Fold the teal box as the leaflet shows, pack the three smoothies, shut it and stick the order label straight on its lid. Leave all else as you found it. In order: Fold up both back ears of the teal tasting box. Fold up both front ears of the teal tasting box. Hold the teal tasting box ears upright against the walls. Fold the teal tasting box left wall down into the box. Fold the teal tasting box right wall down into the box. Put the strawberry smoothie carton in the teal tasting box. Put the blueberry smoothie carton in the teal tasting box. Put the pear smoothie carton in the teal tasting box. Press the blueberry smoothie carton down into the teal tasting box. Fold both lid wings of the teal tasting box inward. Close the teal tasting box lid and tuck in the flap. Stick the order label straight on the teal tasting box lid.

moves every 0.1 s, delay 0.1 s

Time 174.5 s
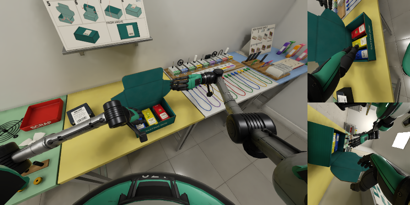C549 R530597371418534546446477419070t515504625i521589626m504589625r487589622l473592608e572575290 L468614310461592495451474417029t556396574i527357597m504347602r482355597l460377585e396580263 E500548

hold
hold
Ri500501500m500499500l500499500 L501500500500499500500
R501503499498501499500t501502500 L505500499499495498500
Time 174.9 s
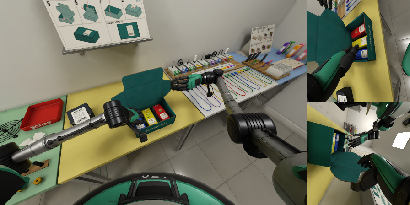C549 R530597371418534546446477419070t515504625i521589626m504589625r487589622l473592608e572575290 L468614310461592495451474417029t556396574i527357597m504347602r482355597l460377585e396580263 E500548

R502507497495503498500t501506500i500499500m500498500r500498500l500499500 L510500499499488496500
R503512494490506498500t500502500i500497500l499501500 L519500500499477492500
R504515492486508498500t500503500i500499500m500498500r500496500l499500500 L528501500500467488500
R506518490483509498500t500501500m500498500r500498500l499502499 L533503501501461486500
